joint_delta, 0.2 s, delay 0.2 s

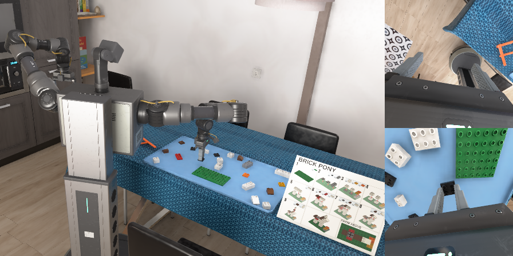R joints 107 79 -125 130 -74 -9 63, 322 -463 60, 0 0 -100, -97 23 0, 25. L joints -31 134 40 115 -73 33 147, 444 389 311, 0 0 -100, 0 -100 0, 110. Torso joints 674. Base. Camera -1428 -602 1025, 91 10 -41, 14 -99 7

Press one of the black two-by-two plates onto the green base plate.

R435721623480417501352489 L501501497499502500499500
